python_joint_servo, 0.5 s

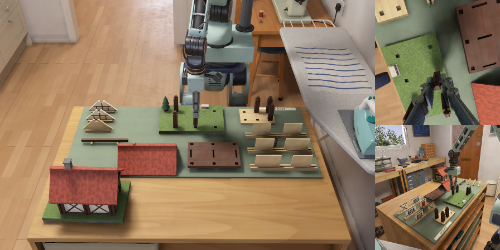R joints 15 25 2 116 0 39 -103, 454 -91 112, 1 1 -100, 100 1 1, 17. Torso joints 436. Base. Camera 1638 -92 1069, -75 -2 -66, -2 100 0
arm.servo_j([0.254, 0.440, 0.042, 2.020, -0.009, 0.673, -1.792])
arm.gripper.move(0.017)
torso.move(0.436)
base.move(0.000, 0.000, 0.000)

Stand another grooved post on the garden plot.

arm.servo_j([0.244, 0.457, 0.039, 2.025, -0.022, 0.649, -1.783])
arm.gripper.move(0.010)
